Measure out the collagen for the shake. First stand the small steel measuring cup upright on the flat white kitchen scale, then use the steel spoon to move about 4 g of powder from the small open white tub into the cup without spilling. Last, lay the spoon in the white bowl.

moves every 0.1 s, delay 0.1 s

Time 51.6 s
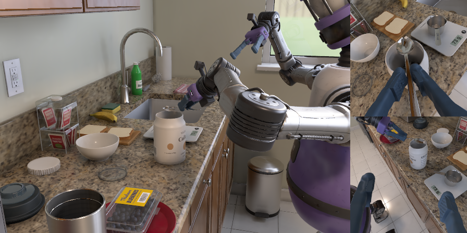C518 R565546588444555438444530577100e637577654 L507579523450560562578500562007e539553409

L504505542e486497540
L504508543502499501500
L503512542501498501500
L502517541501498501500
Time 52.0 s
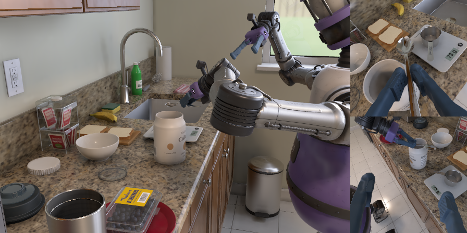C518 R565546588444555438444530577100e636578654 L509582541448558562577500564007e532552427

L501520539
L501523537500499500500e496510539
L501525536499499499500e499508540
L501524534
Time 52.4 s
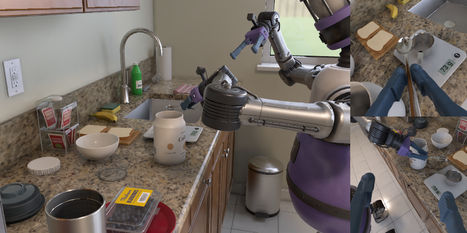C518 R565546588444555438445530577100e636578654 L509590559446558561575500566007e529557446

L500522531500499500500
L499517524500499500500
L500512516
L500507509500500500500
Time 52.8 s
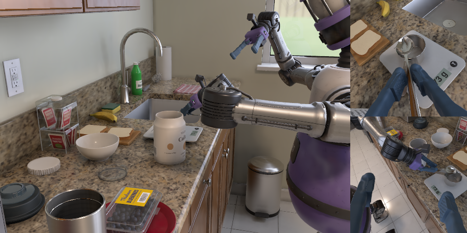C518 R565546588444555438444530577100e636578654 L509600574446559560574500567007e530563462

hold
L500501500
hold
L500500500
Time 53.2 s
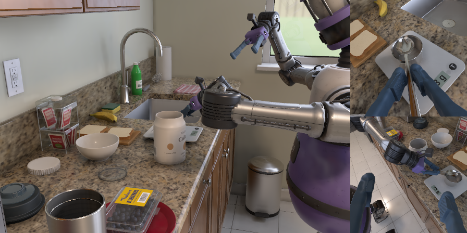C518 R565546588444555438444530577100e636578654 L510602575446559560574500567007e530563463

L499500500497501501500
L498500499492503504500
L498499499488504506500
L497499500486505507500
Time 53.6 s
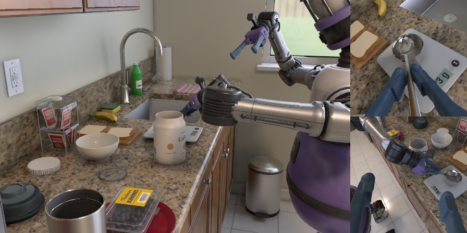C518 R565546588444555438444531577100e636578654 L509602575445562556576509565007e530561464

L497500500484506507500
L497500500484505507500
L498499500485505508500e507484515
L498499501485506508500
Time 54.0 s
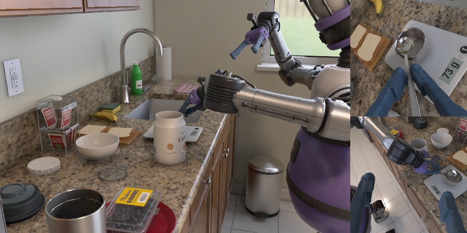C518 R565546588444555438444531577100e636578654 L508602575442568544579534551007e534553471

L497499501485506507500
L498500501485506507500
L498500501485506509500
L499500501486507510500
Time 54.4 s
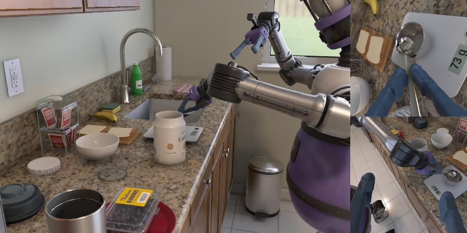C518 R565546588444555438444530577100e637577654 L506602575438570535578551536007e536550476

L499500500488507510500
L500500500489508511500
L499500500489509511500
L500500501489509511500
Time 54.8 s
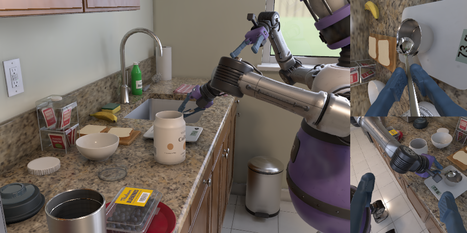C518 R565546588444555438444530577100e637577654 L506602576430565530571569515007e539547481

L499500500489508511500
L499500500489508511500
L500499501489508511500
L500500500489508511500
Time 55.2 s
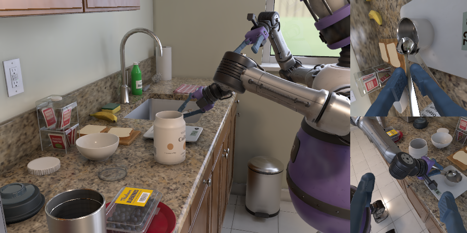C518 R565546588444555438444531577100e637577654 L506602576424558529559581494007e541544484

L499500500488509511500
L500500501488509511500
L500500501490508510500
L500500500491507509500e506493505
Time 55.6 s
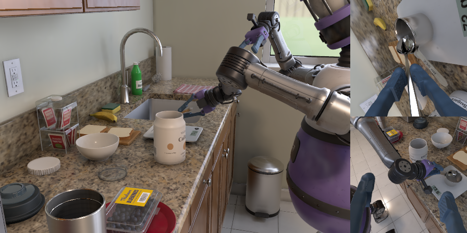C518 R565546588444555438444531577100e637577654 L506602576418550529542586472007e544542487

L500500500493505507500
hold
L500497500502499499500
L501492499507496495500
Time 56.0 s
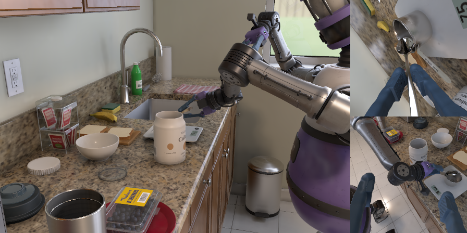C518 R565546588444554438444531577100e637577654 L506602576416546531534587463007e546540488

L502488497511494492500
L502486497513492490500
L502486498513492490500
L502486498513492490500
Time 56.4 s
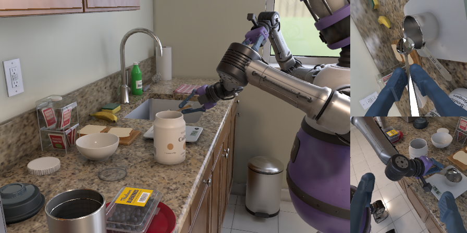C518 R565546588444554438444530577100e637577654 L506596575419551530548586482007e544539485

L503486498513492490500
L503486498513492490500
L503486498513492490500
L503487498513492490500
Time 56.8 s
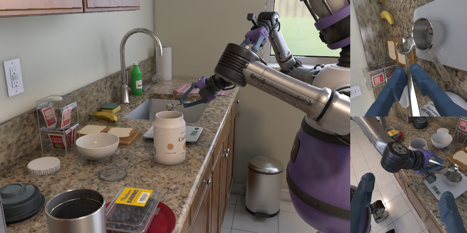C518 R565546588444554438444531577100e637577654 L508589574425558532563577508007e541538479

L503487499513492491500
L503488499511493492500
L502492499508496494500
L501497500
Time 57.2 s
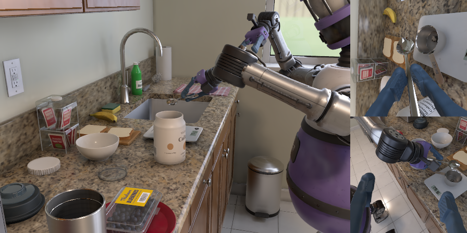C518 R565546588444554438444531577100e637577654 L509584574428561534569567526007e540539476

hold
hold
hold
L492499497504497498500
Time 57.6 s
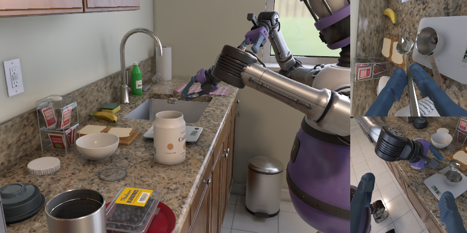C518 R565546588444554438444531577100e637577654 L509584574429561535570566527007e539539476

L484499494509494495500
L478500492512493493500
L476500491514492493500
L475499492515492493500e492509484
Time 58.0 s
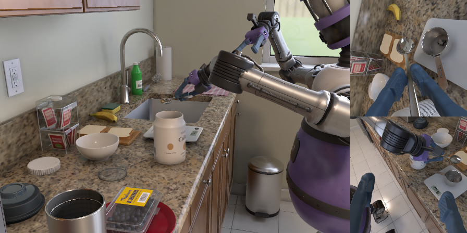C518 R565546588444554438444531577100e637577654 L502584571431562538572555542007e537541472

L475499492514492493500
L475500492514492492500
L475500492514492492500
L475499491514492493500
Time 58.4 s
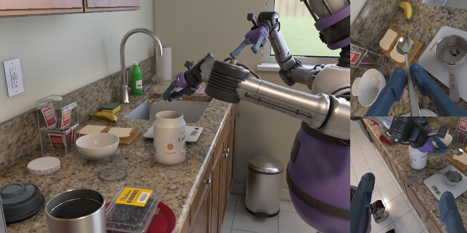C518 R565546588444554438444531577100e637578654 L491584567433561543571535562007e533546465

L475499490514492493500
L472499487513491493500
L470501484512490492500
L468502478510491492500
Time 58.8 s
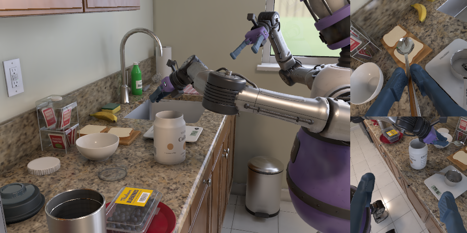C518 R565546588444554438444530577100e637578654 L479584562434560546564513576007e531552459

L467504471507491493500
L469505467503492495500
L471508465499494495500e499501484
L472508463498494495500
